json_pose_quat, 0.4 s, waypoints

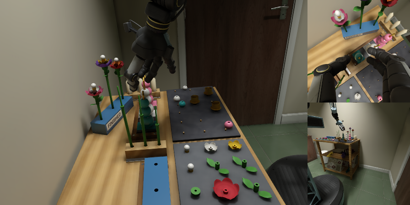R 767 271 991, 38 -18 -91, -44 -90 0, 46, tips 0 -36 176, 30 32 178, 0 33 178, -30 123 158. Base. Camera 573 910 1252, 22 -86 -46, -97 -20 -10
{"arm": {"position": [0.767, 0.271, 0.991], "rotation": [0.048, 0.951, -0.219, 0.211], "gripper": 0.046, "thumb": [0.000, -0.036, 0.176], "index": [0.030, 0.032, 0.178], "middle": [0.000, 0.033, 0.178], "ring": [-0.030, 0.123, 0.158]}, "base": [0.000, 0.000, 0.000]}

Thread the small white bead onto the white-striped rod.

{"arm": {"position": [0.767, 0.271, 0.990], "gripper": 0.121, "thumb": [0.000, -0.082, 0.180], "index": [0.030, 0.100, 0.173], "middle": [0.000, 0.074, 0.182], "ring": [-0.030, 0.124, 0.157]}}
